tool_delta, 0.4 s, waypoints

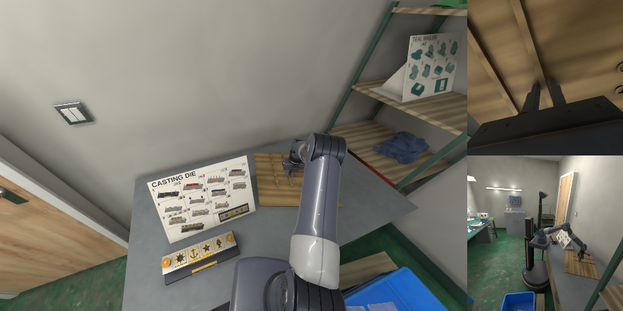R 333 743 578, 0 100 -1, 100 0 0, 24. Base. Head 9 45. Camera 765, 0 71 71, 100 0 0

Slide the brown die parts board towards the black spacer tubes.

R496498454500500500540 B500500500
